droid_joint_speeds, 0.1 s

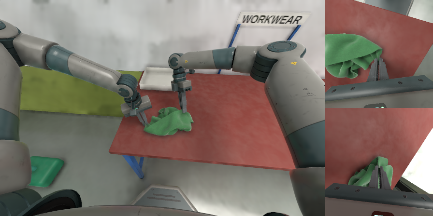R joints 100 13 -108 82 -62 98 -53, 553 -78 63, -41 -22 -89, -78 -42 46, 5. L joints 112 36 -123 130 87 -56 -64, 477 135 22, 6 -14 -99, -43 89 -15, 5. Torso joints 596. Base. Head 5 47. Camera 136 8 520, 68 6 -73, 8 -100 0

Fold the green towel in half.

[0.12, 0.13, 0.06, 0.12, 0.06, -0.02, 0.16, 1.00, 0.12, 0.02, 0.07, -0.05, 0.30, -0.13, 0.10, 0.97, 0.000, 0.000, 0.000, 0.00, 0.00, 0.00]
